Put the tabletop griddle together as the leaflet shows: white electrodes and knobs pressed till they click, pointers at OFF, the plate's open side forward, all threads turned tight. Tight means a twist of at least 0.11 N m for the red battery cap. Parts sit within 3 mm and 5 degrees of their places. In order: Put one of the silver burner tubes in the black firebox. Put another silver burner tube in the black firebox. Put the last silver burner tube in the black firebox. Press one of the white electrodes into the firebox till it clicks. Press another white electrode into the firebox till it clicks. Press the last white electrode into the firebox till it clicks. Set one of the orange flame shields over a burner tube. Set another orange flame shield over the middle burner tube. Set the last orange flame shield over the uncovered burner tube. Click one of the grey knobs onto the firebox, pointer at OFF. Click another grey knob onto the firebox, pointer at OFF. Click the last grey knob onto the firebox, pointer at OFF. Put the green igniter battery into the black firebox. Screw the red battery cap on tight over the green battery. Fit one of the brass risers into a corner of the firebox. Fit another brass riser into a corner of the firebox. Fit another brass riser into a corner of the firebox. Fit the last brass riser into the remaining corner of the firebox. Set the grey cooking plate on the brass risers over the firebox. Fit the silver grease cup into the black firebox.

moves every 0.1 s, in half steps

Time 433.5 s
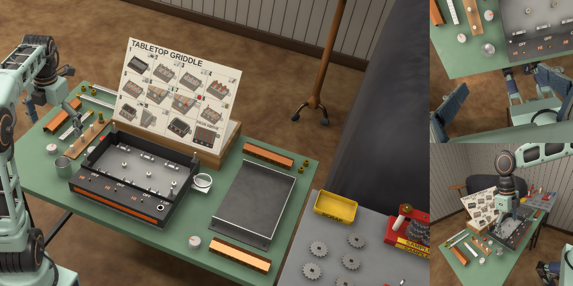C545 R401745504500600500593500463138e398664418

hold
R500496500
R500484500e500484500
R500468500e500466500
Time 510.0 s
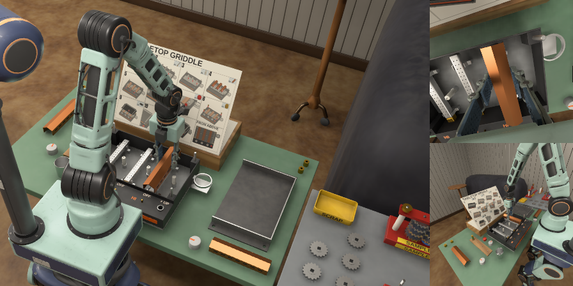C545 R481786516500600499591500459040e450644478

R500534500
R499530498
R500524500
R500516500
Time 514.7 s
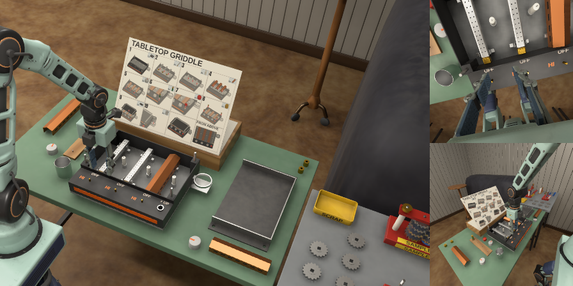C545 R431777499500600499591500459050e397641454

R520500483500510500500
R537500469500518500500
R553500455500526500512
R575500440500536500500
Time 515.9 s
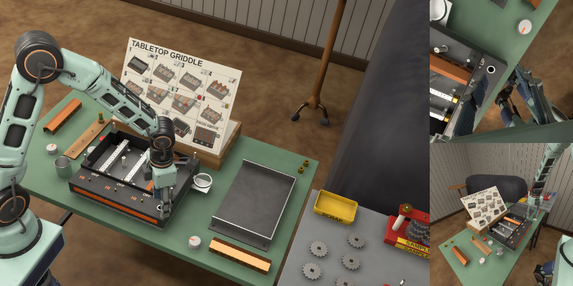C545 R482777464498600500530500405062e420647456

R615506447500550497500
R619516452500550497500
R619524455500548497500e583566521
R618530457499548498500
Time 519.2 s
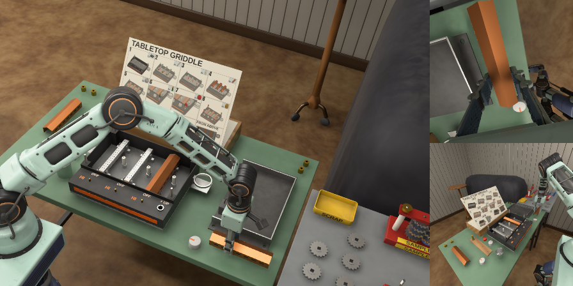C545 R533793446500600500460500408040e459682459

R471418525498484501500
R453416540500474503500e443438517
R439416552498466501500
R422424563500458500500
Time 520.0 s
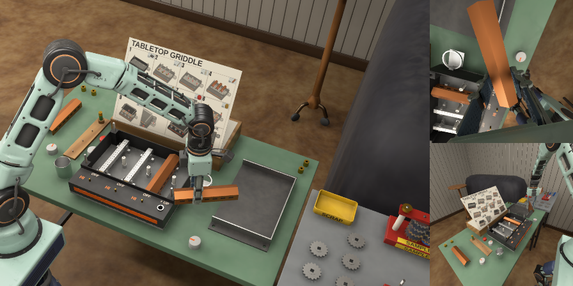C545 R502767471500600500518500402040e429654462

R409496575500450500500
R410500576501448502500
R410500576501448502500
R410500576498450501500
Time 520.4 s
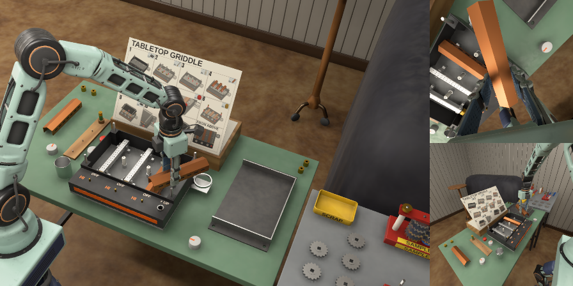C545 R483767487500600500555500416040e417648461

R409498575500450500500
R410502573501450502500
R412510572501450502500
R421524567501456502500
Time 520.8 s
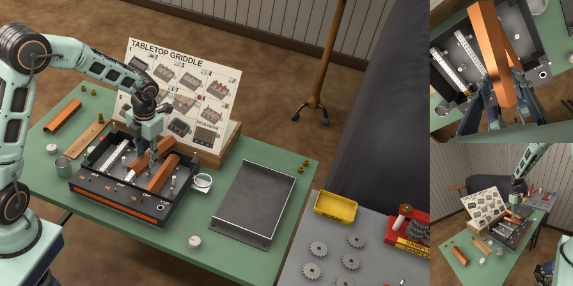C545 R463769503500600500581500442040e409646461

R432536555501462502500
R450544540501472502500
R466546528500482500500
R482536516500490500500
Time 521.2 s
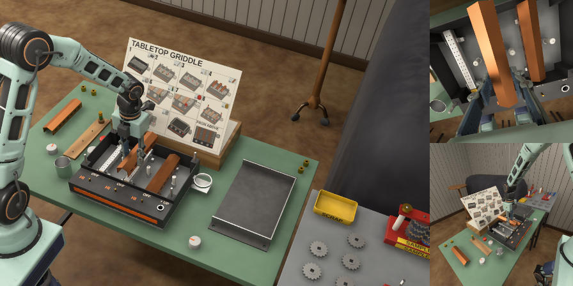C545 R454778511500600499591500458040e408648467

R492522506e500510516
R500508500e498504507
R500502500e498502501
hold
hold
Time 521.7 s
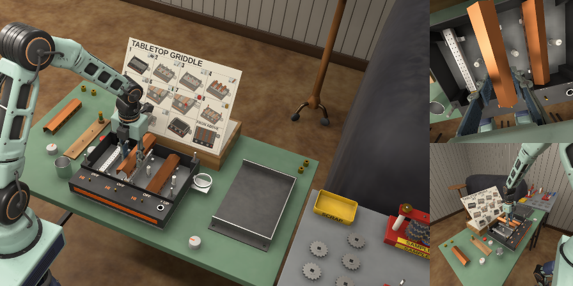C545 R453780512500600499591500459040e408650469

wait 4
R500502500
R500504500
R500510497500498500500
R500516497
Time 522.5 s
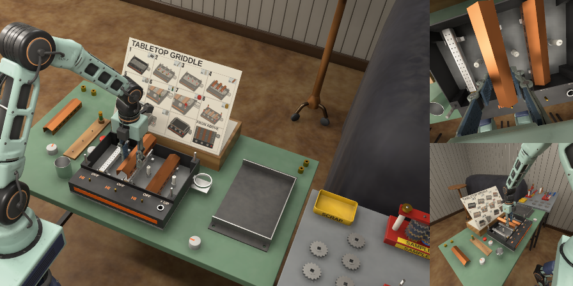C545 R453781511500600499591500459040e408650469

R500526500
R500532500
R500534500
R500534500
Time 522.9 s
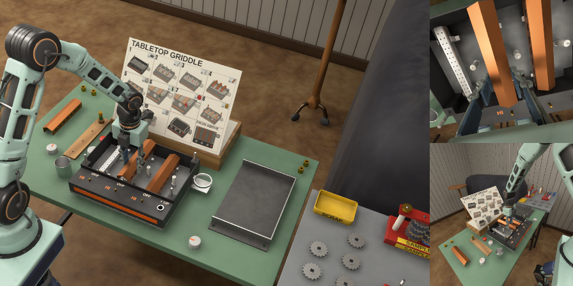C545 R453788511499600499592500460040e410653473

R500530500
R500524500
R500516500
R500510500
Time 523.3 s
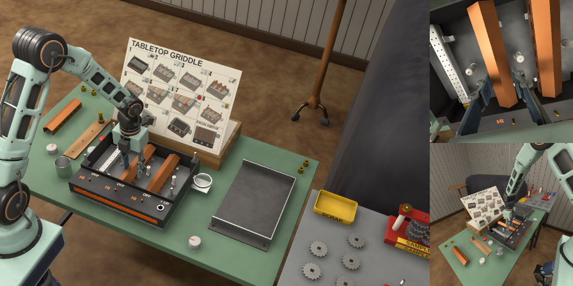C545 R453794511500600499592500460040e412656476

hold
hold
R500500500500500500510
hold
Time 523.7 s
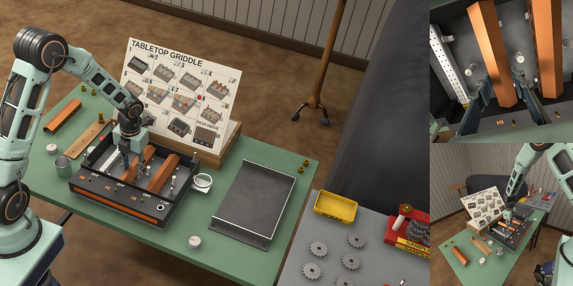C545 R453794511499600499592500460044e413656476

hold
hold
hold
hold
R500490500
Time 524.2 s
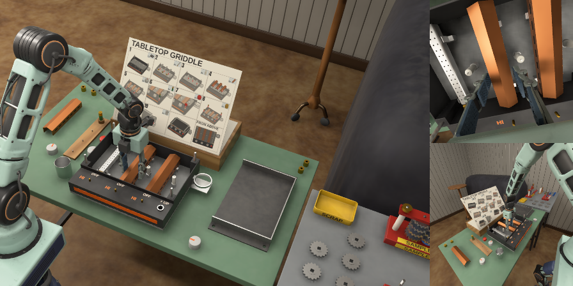C545 R453794511499600499592500460050e413656476

R500478500
R498456501
R495442504
R483440514
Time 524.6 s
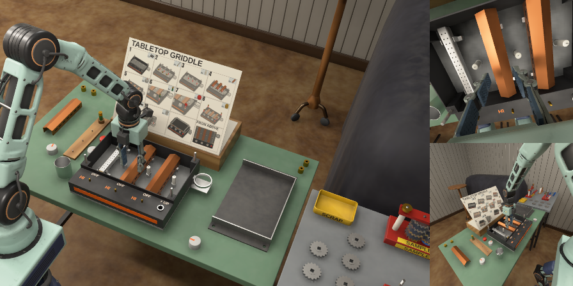C545 R452784512500600500591500460050e409652471

R469452526500500500512
R452470543
R437488556
R422498569
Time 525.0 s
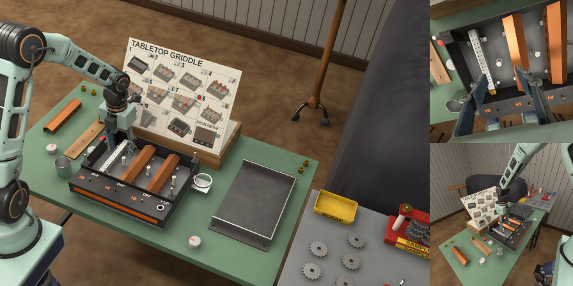C545 R441778522500600500591500460062e403650470

R413500579
R407500582
R405500583
R408502580
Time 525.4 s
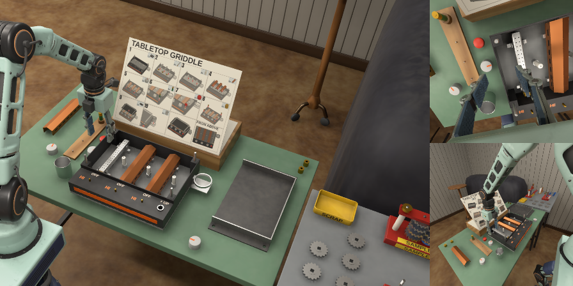C545 R421778540500600499592500460062e394653477

R408502583e454528539
R407500582
R407500582
R408500580501498502500
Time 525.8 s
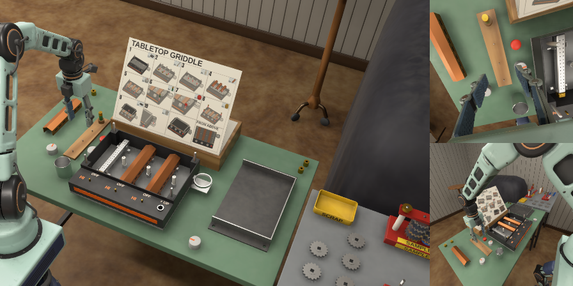C545 R402778557500600499592499460062e385660486

R409504582
R411512581
R414524575
R426536565503500500500
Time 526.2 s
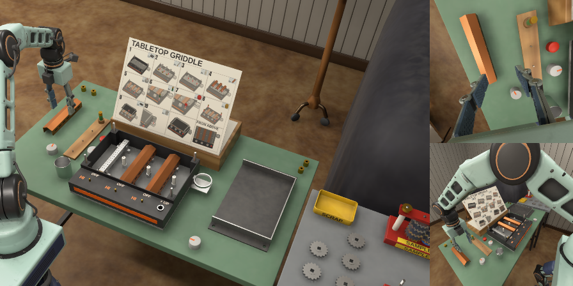C545 R383782574500600498592499461062e377672496

R445540549
R462534532
R478522521
R491510511
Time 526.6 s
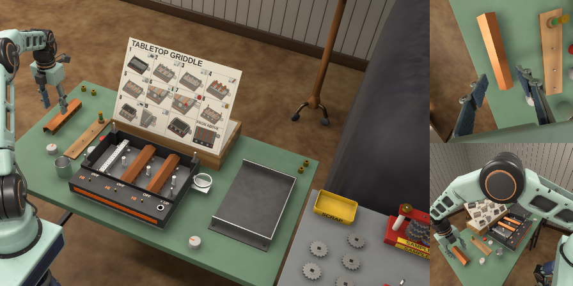C545 R375788581500600499592499460062e373682502

hold
hold
hold
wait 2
R503500500
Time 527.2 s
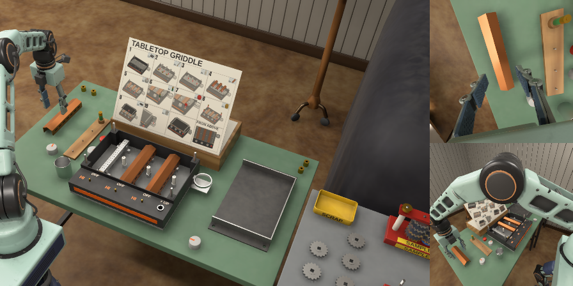C545 R375788581500600500592500460062e373682502

hold
hold
hold
R500504500
R500512500
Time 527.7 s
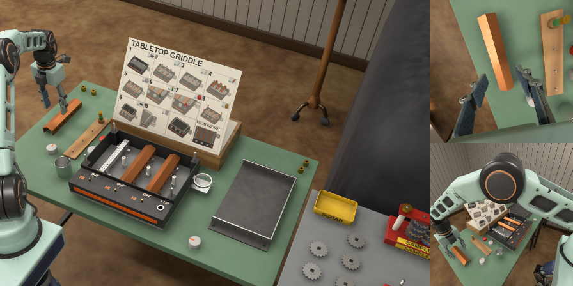C545 R376788581500600500592500461062e373682502

R500522500
R500532500
R500542500
R500548500
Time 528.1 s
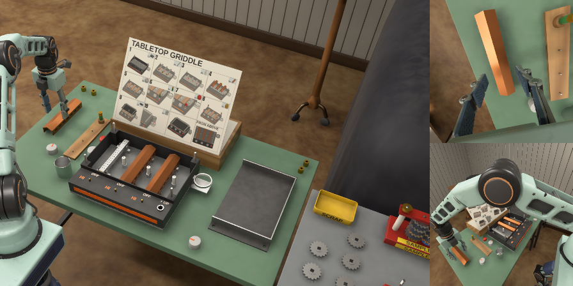C545 R376795581500600500592500461062e373685504

R500544500
R500538500500500500475
R500526500
R502516499
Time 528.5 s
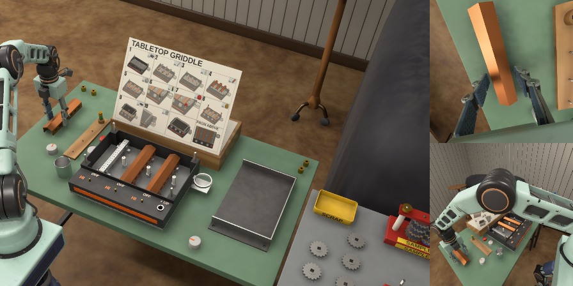C545 R376803581500600499592500461051e373690506

R501506502
hold
R500502500
R500502500500500500495
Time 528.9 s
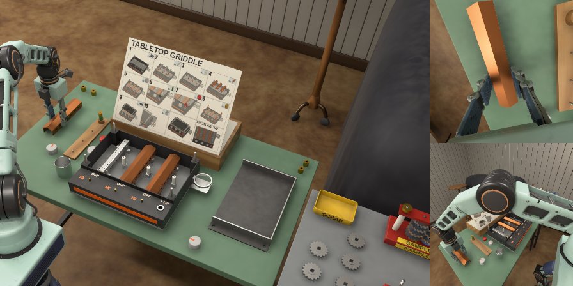C545 R376803581500600499592500461040e373690506

hold
hold
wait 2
R502492499
R505480496
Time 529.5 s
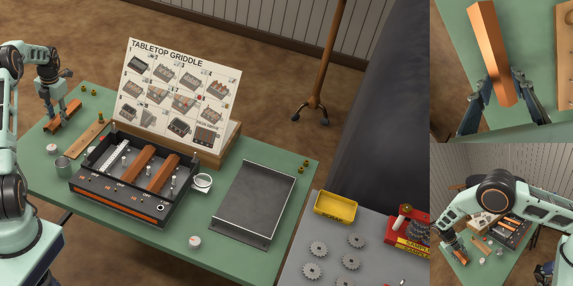C545 R376803581500600499592500461040e373690506

R514458488
R525440474
R542424457
R556418442
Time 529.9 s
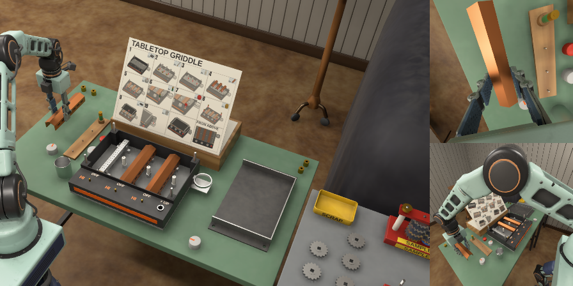C545 R383789574500600500592500461040e376678500

R571416426e524412438
R580418414
R583418412
R584420410
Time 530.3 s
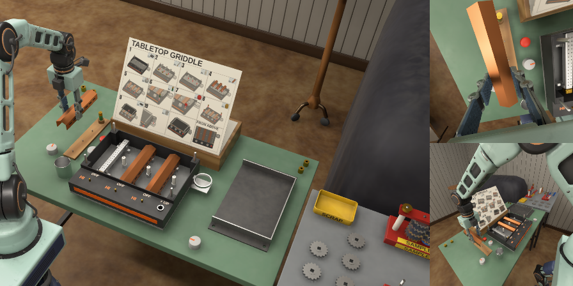C545 R399772556500600501592501460040e382659484

R586432409
R587446408497502500500
R585470412
R584490413
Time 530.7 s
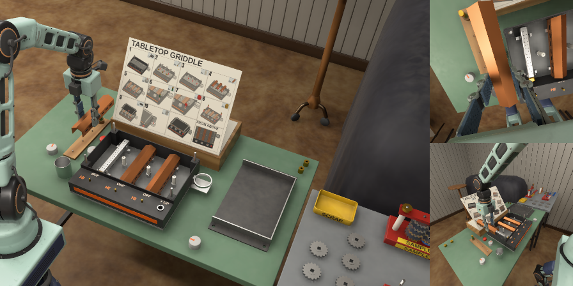C545 R418762536499600500592501460040e390647469

R575510421
R565526432
R550544450
R536558465
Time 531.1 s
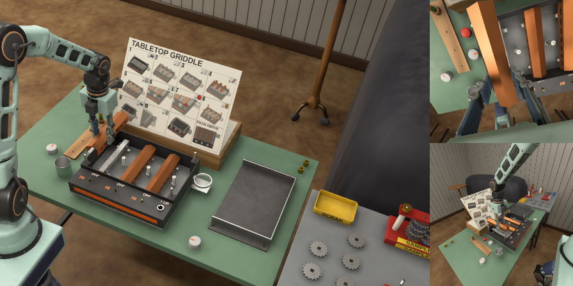C545 R430770523499600499592501460040e395645464

R519558479
R506550492
R502534499
R500522500
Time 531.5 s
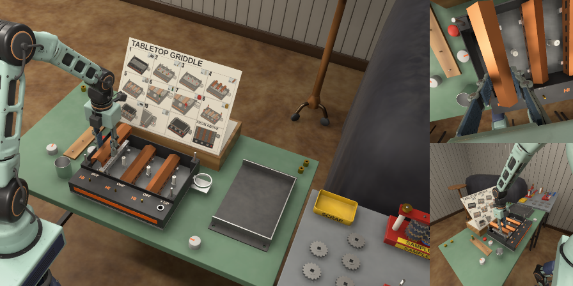C545 R432779521499600499592500460040e397648469

R500508500
hold
hold
R500502500
R500506500
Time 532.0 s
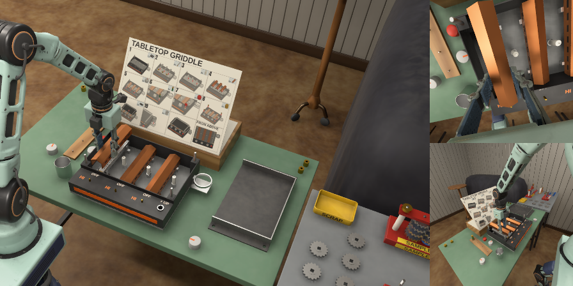C545 R432780521499600499591500460040e398649470

R500514500
R500520500
R500526500
R500530500
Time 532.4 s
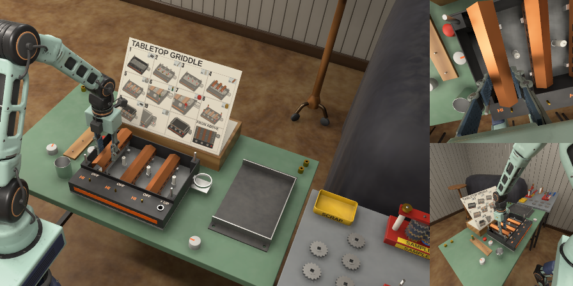C545 R432785521499600499591500460040e399650473

R499534498
R500534500
R500528500
R500522500502502499500
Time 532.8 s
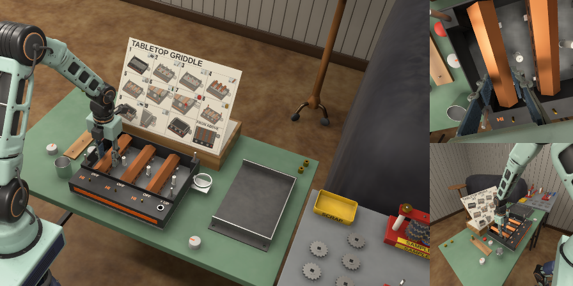C545 R432792521499600499591500459040e400654477

R499514498
R500508500
R500502500
hold
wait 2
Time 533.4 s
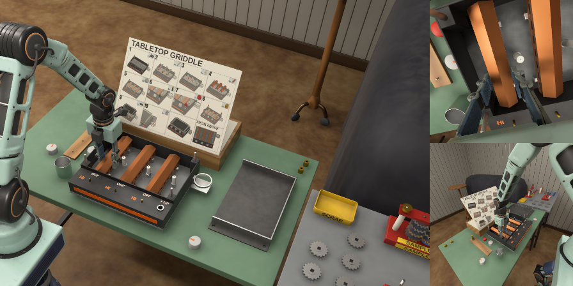C545 R432794521500600500591500459040e401655478

R500500500500500500510
hold
hold
hold
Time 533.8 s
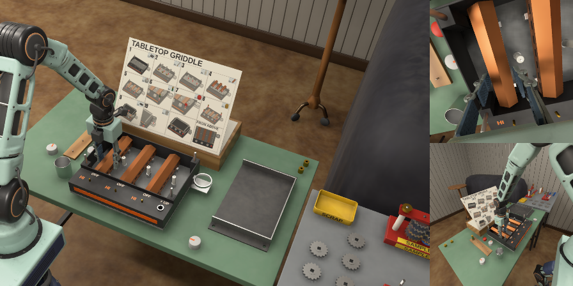C545 R432794521500600500591500459050e401655478

hold
hold
R500490500
R500476500
R498456501e482480479
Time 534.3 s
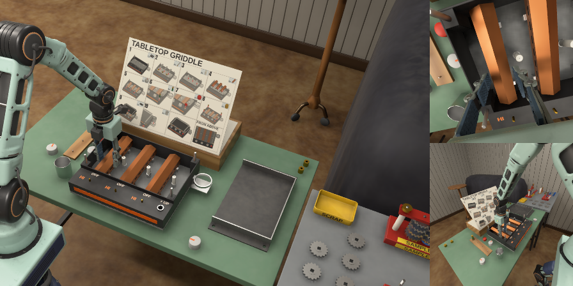C545 R432790521500600500591500459050e400653477

R497440503500504500500
R494436508500514500500
R489444515498524501508
R481464527498538501500
